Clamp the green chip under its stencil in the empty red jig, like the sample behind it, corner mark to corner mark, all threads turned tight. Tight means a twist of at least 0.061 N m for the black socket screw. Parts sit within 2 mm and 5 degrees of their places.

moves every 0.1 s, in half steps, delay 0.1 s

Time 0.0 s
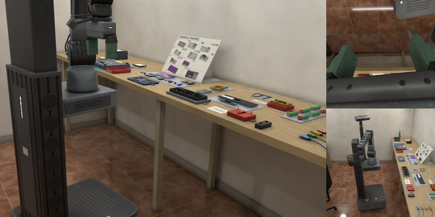C517 R451538523500600501429499570094e417469598

hold
B500500497
B500500491
B500500481
B500500470
B500500460
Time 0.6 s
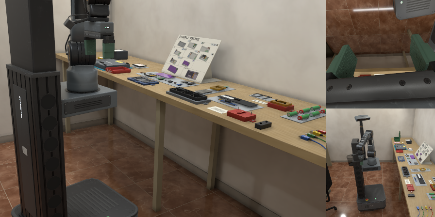C517 R447538521500600501432499573094e417469598

B500500452
B500500445
R497500499 B500500438
B500500432
B500500427
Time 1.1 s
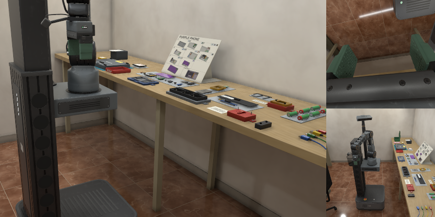C517 R430538513500600501449499586094e417469594

B500500422
B500500418
B500500416
B500500415
B500500415
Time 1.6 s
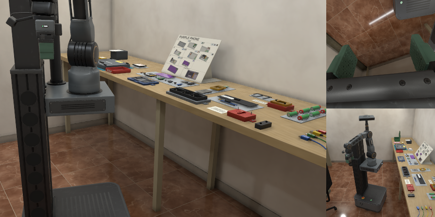C517 R405538509500600501476499597094e416469590

B500500416
B500500419
B500500422
B500500427
B500500433
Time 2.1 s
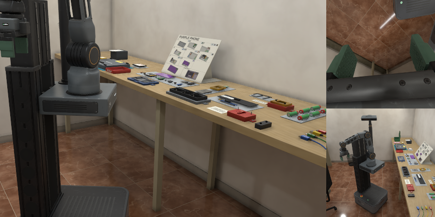C517 R379538512500600501505499600094e413469587

B500500440
B500500447
B500500455
B500500464
R503500499 B500500473
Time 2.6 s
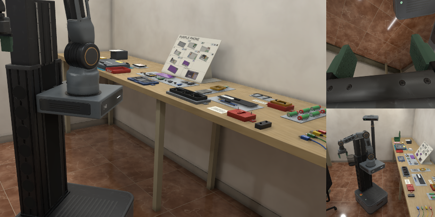C517 R364538518501600501523499597094e411469585

B500500483
hold
B502500503
B506500513
B510500524
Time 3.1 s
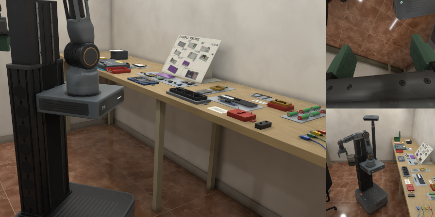C517 R364538518501600501525499597094e412469585

R503500499 B514500534
B519501543
B523501551
B526501559
R502500501 B529502564
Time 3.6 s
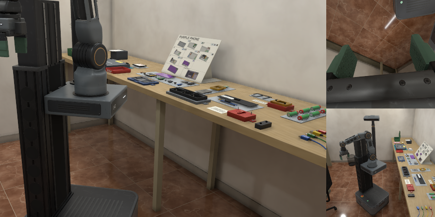C517 R387538511500600501509499600094e424469584

B532502572
B534503576
B536503579
B537503582
B538503582
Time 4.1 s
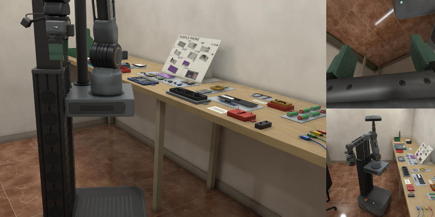C517 R430538508500600501481499598094e444469589

B538503584
B537503582
B536503580
R500498500 B535503577
B533503572
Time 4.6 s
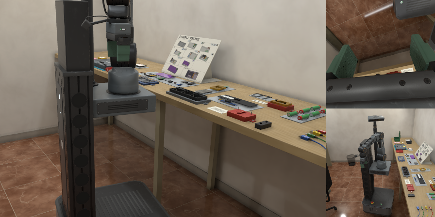C517 R474538517500600501453499588094e464469599

R500500500 B531502566
B528502559
B524502553
B520502546
B516501536
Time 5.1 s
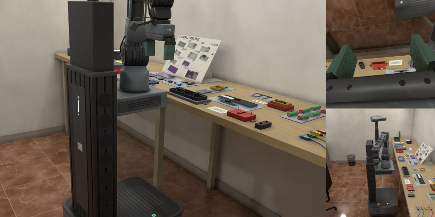C517 R503538532500600501435499576094e476469610

B512501526
B508501518
R498500499
hold
hold
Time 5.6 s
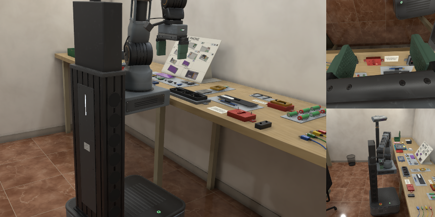C517 R510538537500600501431499572094e479469613

R517504502500500500476 B500500501
R538510505
R564518508
R586522513
R600526520500502498500
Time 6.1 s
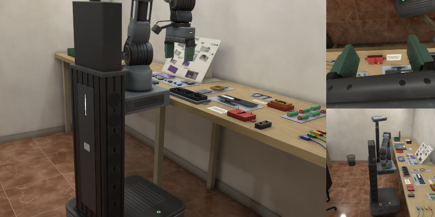C517 R522542539499600501431499572075e482470610

R604528527
R604528535
R602528542500502500500
R599528547
R598528551
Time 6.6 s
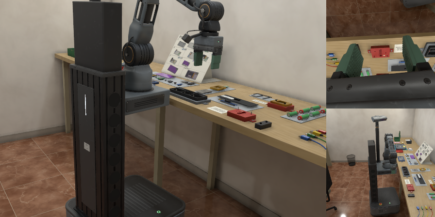C517 R549549548499600500432499574070e492472605

R595526556501502498500
R592526561
R586526569
R583526574
R579524577
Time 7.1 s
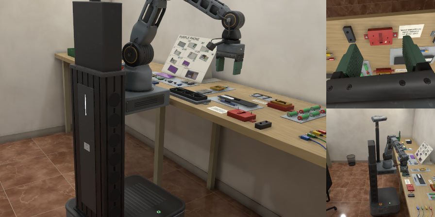C517 R572556565499600500433499574070e504476605

R576524580500502498500
R571524585
R566524588
R563524591
R559524592502502500500
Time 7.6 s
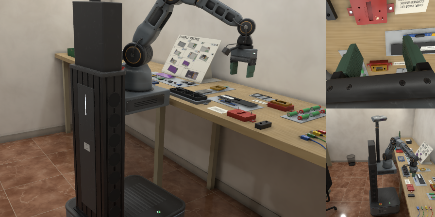C517 R590562587499600500434500575070e515481610

R553524596
R548524599
R543524603
R539522604
R535522605501502498500
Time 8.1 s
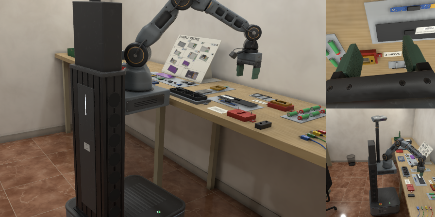C517 R602568613499600500434500575070e525486619

R529522606
R523522608
R519522609500500500500
R514522610
R509522609500502500500
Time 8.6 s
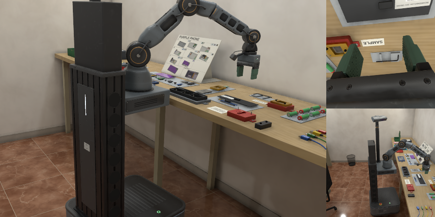C517 R608574642500600500435500576070e531492630

R505520610
R501520609
R495520611502500500500
R491522610
R486522609502502500500
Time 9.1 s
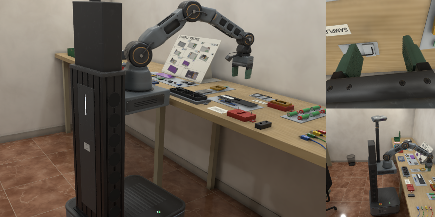C517 R608580671500600500436500577070e534499644

R482520608
R476520607
R471520606
R470520601
R469516590
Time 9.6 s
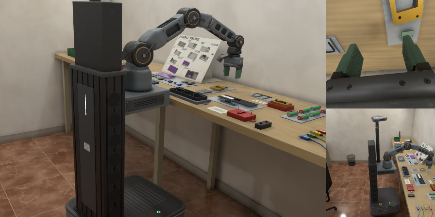C517 R601585698500600500437500577070e533507657

R476512568
R484508543
R493504520500502502500
hold
hold
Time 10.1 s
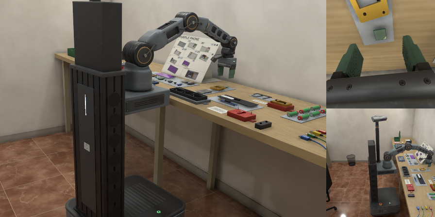C517 R598587709499600500437500578070e532510662

hold
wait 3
R502498500
hold
hold
hold
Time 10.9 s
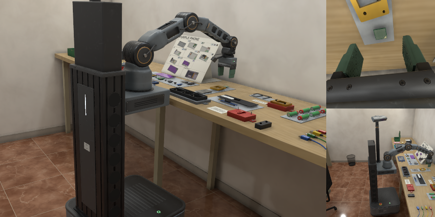C517 R598587709499600500437500578070e532510662

R502514500500500500466
R505528503
R509544504
R510552506
R509550504
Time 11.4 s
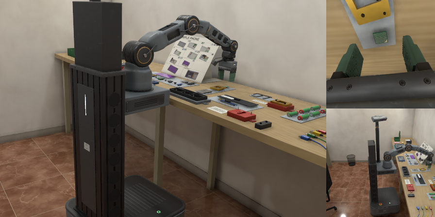C517 R599595709499600500437500578064e535516664

R504542501
R502530500501500498500
R500520500
R500510502
hold
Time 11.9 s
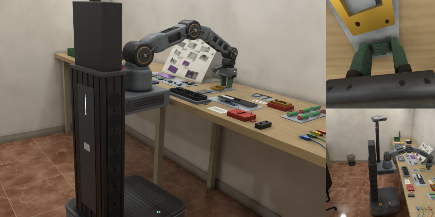C517 R600603710500600500437500578036e536520664

hold
hold
R500498498500500500497
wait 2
R500500500500500500497
R500500500500500500497
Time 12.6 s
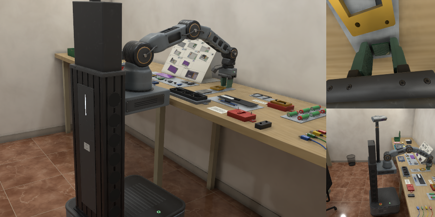C517 R600602709500600500437500578031e536520664

R500500500500500500497
R500500500500500500497
R500500500500500500497
R500500500500500500497
hold
R500492500
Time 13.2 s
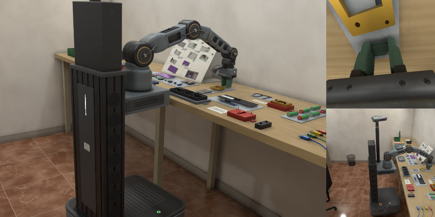C517 R600602709500600500437500578026e536520664

R500478500
R500466500
R500464500
R500474500
R500486500
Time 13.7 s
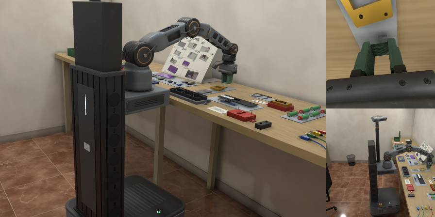C517 R600595710500600500437500578026e535516664

hold
hold
R500484500
R501468496
R512458472
R523460443
